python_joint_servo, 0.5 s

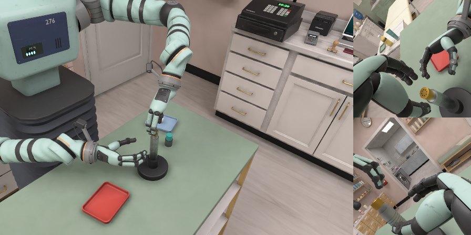R joints 13 9 -22 102 -154 20 -113, 513 -16 123, 34 94 0, 94 -34 0, 50, tips 12 8 104, 18 70 105, 4 70 105. L joints 88 46 -78 85 121 -57 -3, 534 36 183, 0 0 -100, -34 94 0, 42, tips 12 -12 104, 20 -66 105, 6 -67 105. Torso joints 312. Base. Camera 887 -429 664, -42 68 -61, 80 59 10
right.servo_j([0.223, 0.163, -0.377, 1.780, -2.689, 0.347, -1.967])
right.gripper.move(0.050)
right.move_thumb(0.012, 0.008, 0.104)
right.move_index(0.018, 0.070, 0.105)
right.move_middle(0.004, 0.070, 0.105)
left.servo_j([1.541, 0.809, -1.362, 1.481, 2.106, -1.000, -0.057])
left.gripper.move(0.042)
left.move_thumb(0.012, -0.012, 0.104)
left.move_index(0.020, -0.066, 0.105)
left.move_middle(0.006, -0.067, 0.105)
torso.move(0.312)
base.move(0.000, 0.000, 0.000)

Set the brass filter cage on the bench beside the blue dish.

left.servo_j([1.506, 0.797, -1.371, 1.486, 2.063, -0.964, -0.064])
left.gripper.move(0.027)
left.move_thumb(0.012, -0.020, 0.104)
left.move_index(0.020, -0.058, 0.105)
left.move_middle(0.006, -0.058, 0.105)
